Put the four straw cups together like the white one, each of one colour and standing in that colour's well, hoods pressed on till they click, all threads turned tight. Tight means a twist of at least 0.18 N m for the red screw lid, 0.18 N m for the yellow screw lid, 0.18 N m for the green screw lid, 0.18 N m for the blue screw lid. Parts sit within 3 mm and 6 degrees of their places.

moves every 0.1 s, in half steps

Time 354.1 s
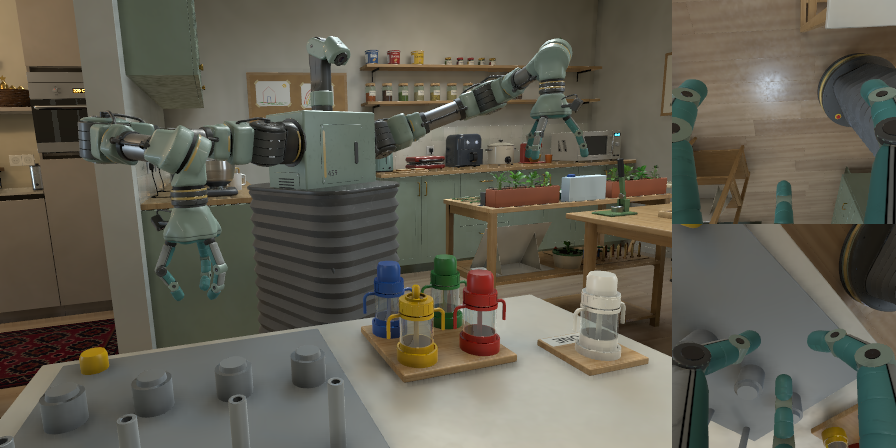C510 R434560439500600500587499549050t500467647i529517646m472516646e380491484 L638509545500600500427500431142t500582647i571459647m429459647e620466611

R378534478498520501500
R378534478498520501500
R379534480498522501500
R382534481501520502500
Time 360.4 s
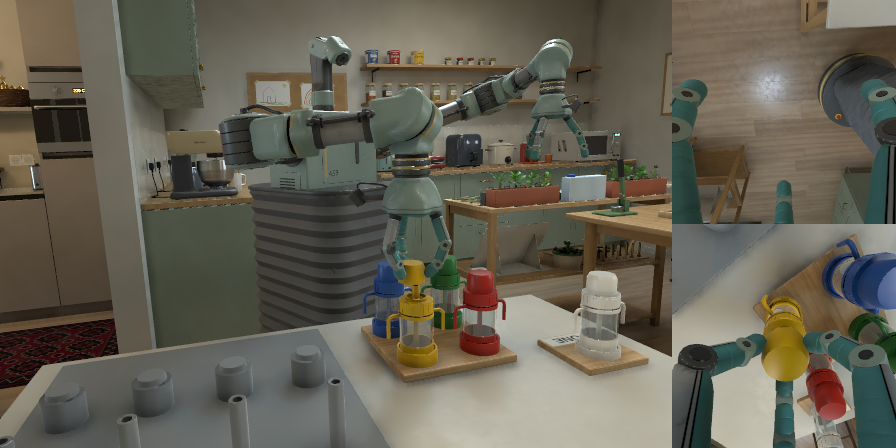C510 R530549426499600501575500566038t500473646i525514646m477514646e462495447 L639509545500600500427500431142t500582647i571459647m429459647e620466611

hold
hold
R497498502499500498500
hold
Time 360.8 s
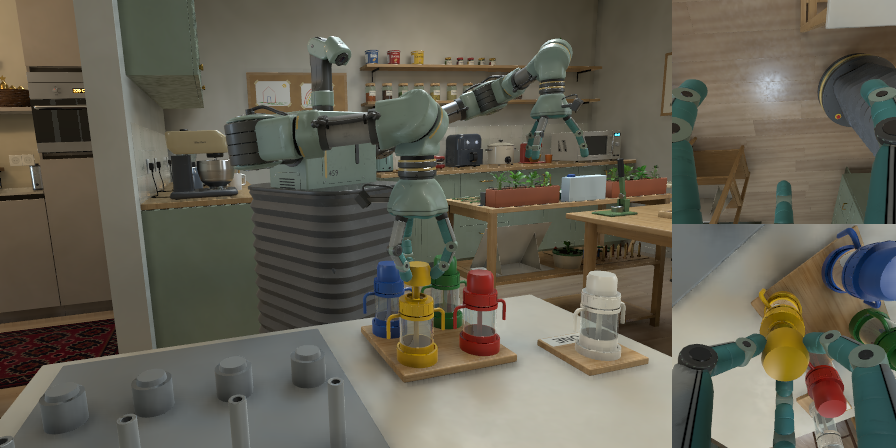C510 R531550426500600500575500566038t500473646i525514646m477514646e464496447 L639509545500600500427500431142t500582647i571459647m429459647e620466611

Ri487494495m511493495
Rt500513495i483491492m515490493
R497500499t500523489i471484483m527483483
R497502499t500533482i461478471m538478471
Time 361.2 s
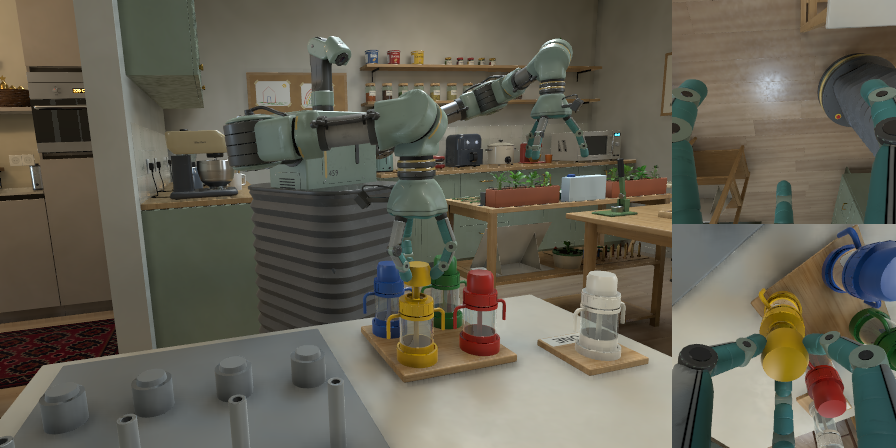C510 R531550426500600500575500566038t500473646i524514646m477513646e463496447 L639509545500600500427500431142t500582647i571459647m429459647e620466611

R496504498t500533481i462477471m539479470
R497504499m539479471
R497506499
R497508502t500532482
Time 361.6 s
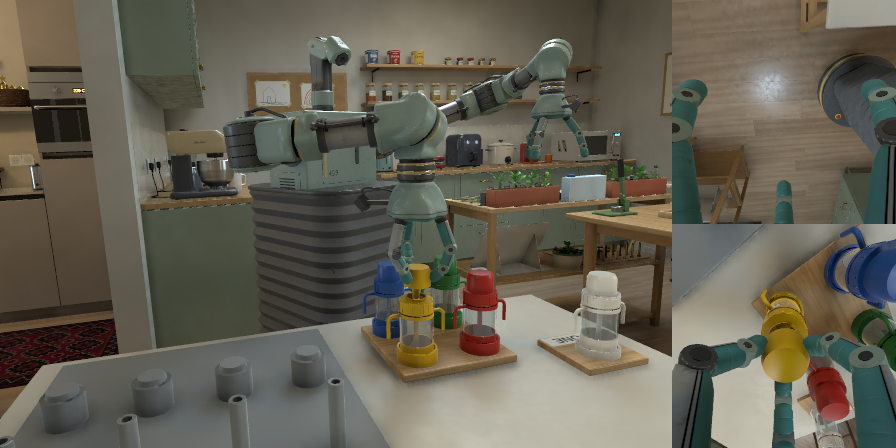C510 R531551425500600500575500566036t500475646i523515645m477512646e463497447 L639509545500600500427500431142t500582647i571459647m429459647e620466611

R497510502
R497508502
R498508501
R498508501
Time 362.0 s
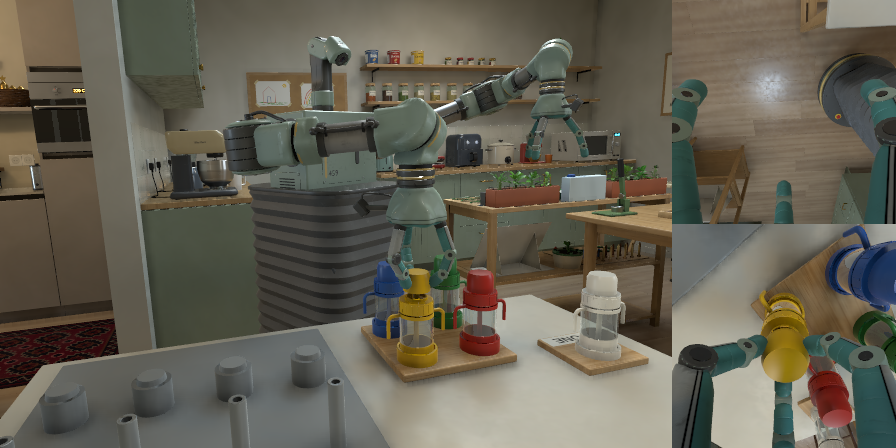C510 R531553425500600500575500566036t500475646i523515645m477512646e463498447 L639509545500600500427500431142t500582647i571459647m429459647e620466611

R498508501
R499508503
R499508503i463475471m539480471
R499510503
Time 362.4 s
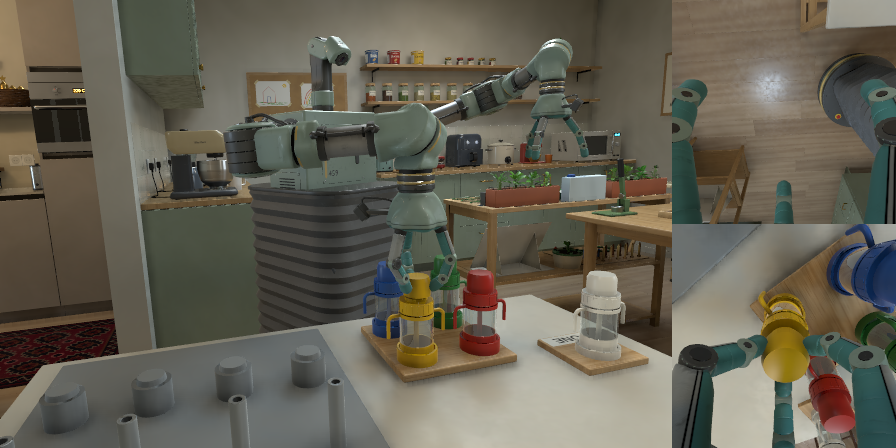C510 R531555425500600500575500566036t500475646i523515645m477513646e463499447 L639509545500600500427500431142t500582647i571459647m429459647e620466611

R497510502
R497510502
R497514502
R497518502
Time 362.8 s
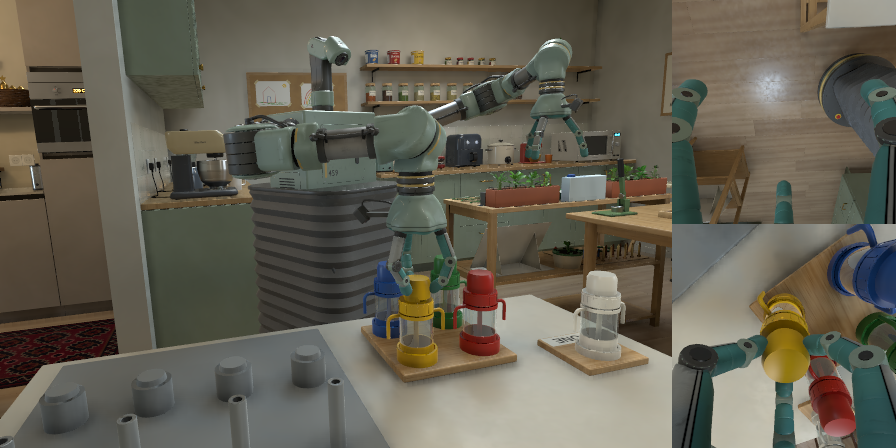C510 R531556426500600500575500566036t500475645i523515645m478513646e463500447 L639509545500600500427500431142t500582647i571459647m429459647e620466611

R495520503
R496524505
R496528505i462477472m538478471
R493532504
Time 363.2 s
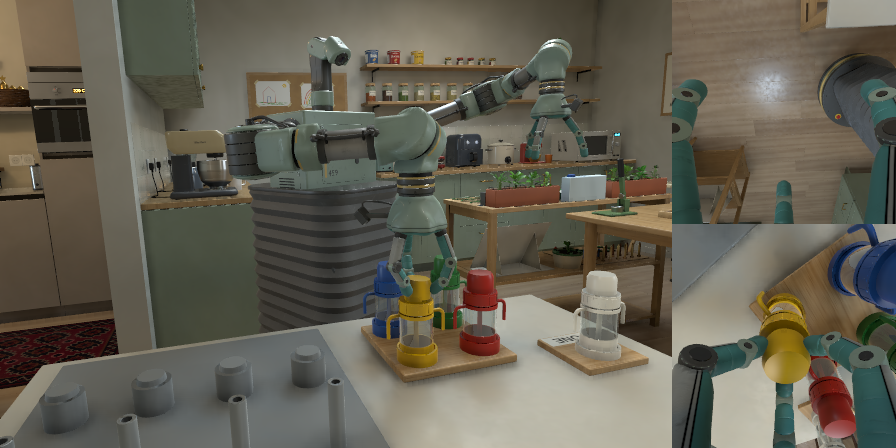C510 R531557426500600499575500566036t500476645i523515645m477513646e463500447 L639509545500600500427500431142t500582647i571459647m429459647e620466611

R493534504
R493530504
R494534506
R494538506
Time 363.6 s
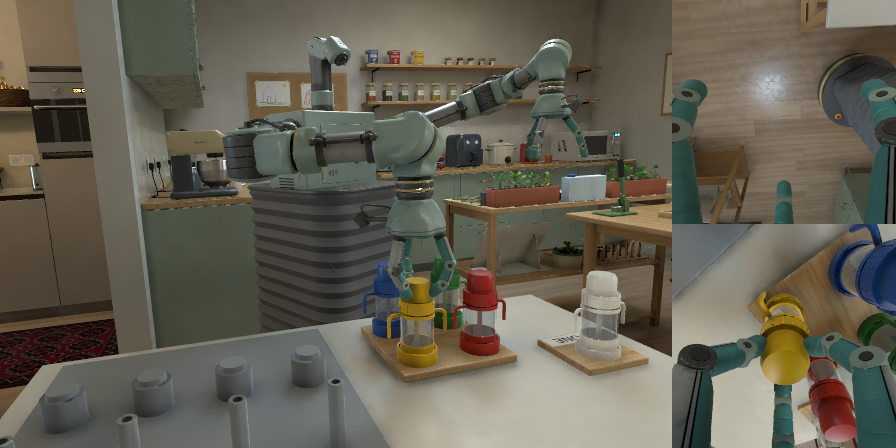C510 R531558426502600499575499566036t500475645i522515645m477512645e463501447 L639509545500600500427500431142t500582647i571459647m429459647e620466611

R492542507
R492544507
R492546507
R492542507
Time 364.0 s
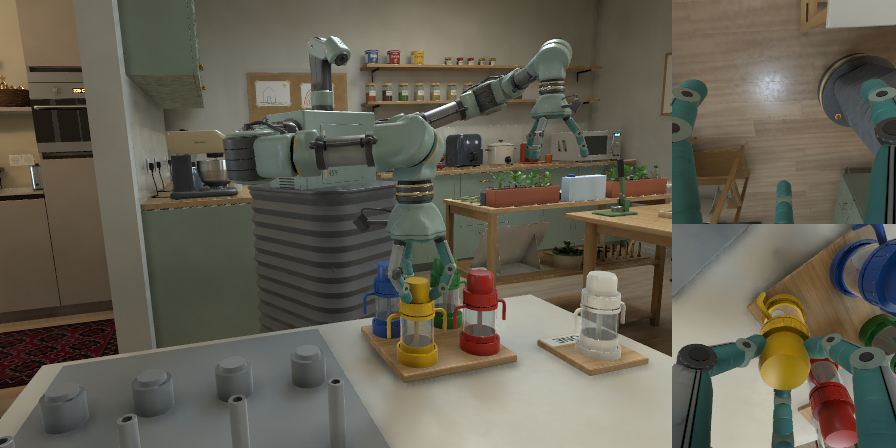C510 R531559426502600499575500566036t500474645i521516644m478511644e463502447 L639509545500600500427500431142t500582647i571459647m429459647e620466611

R491544508i465476474m537480473
hold
hold
R496500498501500502500
